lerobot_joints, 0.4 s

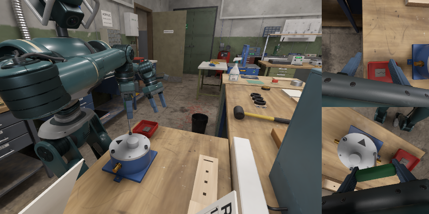R joints 92 41 -83 127 -84 96 -122, 334 -120 193, 0 0 -100, -49 87 -1, 79. L joints 63 33 -68 122 -126 93 55, 429 65 132, 37 -17 -91, -41 -91 0, 66. Torso joints 440. Base. Camera 545 -623 443, -15 90 -40, 99 16 0
{"right_j1.pos": 92.2, "right_j2.pos": 40.7, "right_j3.pos": -82.6, "right_j4.pos": 127.3, "right_j5.pos": -83.6, "right_j6.pos": 96.2, "right_j7.pos": -122.1, "right_grip.pos": 72, "left_j1.pos": 63.5, "left_j2.pos": 33.2, "left_j3.pos": -68.1, "left_j4.pos": 122.1, "left_j5.pos": -125.9, "left_j6.pos": 93.2, "left_j7.pos": 54.8, "left_grip.pos": 60, "t1.pos": 440.1, "forward.pos": 0.0, "left.pos": 0.0, "turn_left.pos": 0.0}

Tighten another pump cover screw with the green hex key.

{"right_j1.pos": 92.5, "right_j2.pos": 41.0, "right_j3.pos": -83.3, "right_j4.pos": 127.4, "right_j5.pos": -83.6, "right_j6.pos": 95.6, "right_j7.pos": -151.1, "right_grip.pos": 63, "left_j1.pos": 64.1, "left_j2.pos": 33.1, "left_j3.pos": -67.6, "left_j4.pos": 122.2, "left_j5.pos": -125.1, "left_j6.pos": 93.9, "left_j7.pos": 54.9, "left_grip.pos": 60, "t1.pos": 433.9, "forward.pos": 0.0, "left.pos": 0.1, "turn_left.pos": 0.0}
